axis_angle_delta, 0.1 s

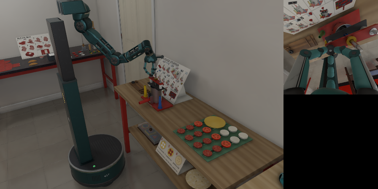R 477 -286 238, 0 0 -100, -80 -59 0, 22, tips 0 -20 152, 17 10 152, -17 10 153. Base. Camera -345 -1714 906, 40 79 -46, 88 -48 -5

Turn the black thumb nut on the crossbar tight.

position: 0.1 0.0 -0.6; rotation: 0.00 0.00 1.00 8.9; gripper: 2.2; thumb: 0.0 0.0 0.0; index: 0.0 0.0 0.0; middle: 0.1 0.0 0.0
base: 0.0 0.0 0.0
